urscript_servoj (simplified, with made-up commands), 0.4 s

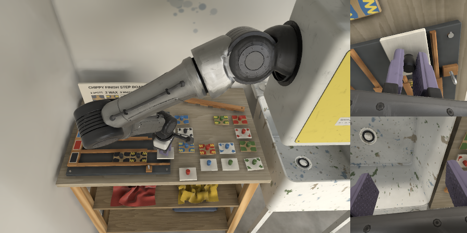R joints -18 23 -20 140 23 -109 22, 221 -185 1028, -2 14 -99, -24 96 14, 94. L joints -22 65 -34 110 37 -53 107, 193 417 881, 0 0 -100, -91 42 0, 16. Torso joints 582. Base. Camera -408 394 1743, 67 -2 -74, -2 -100 0
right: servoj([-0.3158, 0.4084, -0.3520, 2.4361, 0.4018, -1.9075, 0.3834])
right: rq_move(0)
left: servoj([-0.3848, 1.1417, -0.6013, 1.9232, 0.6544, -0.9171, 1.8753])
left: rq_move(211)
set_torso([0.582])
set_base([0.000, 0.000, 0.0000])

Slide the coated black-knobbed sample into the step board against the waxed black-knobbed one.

right: servoj([-0.3157, 0.4085, -0.3526, 2.4363, 0.4007, -1.9079, 0.3837])
left: servoj([-0.4076, 1.1623, -0.5982, 1.8951, 0.6693, -0.8691, 1.8597])
left: rq_move(254)
set_base([0.000, 0.000, 0.0002])
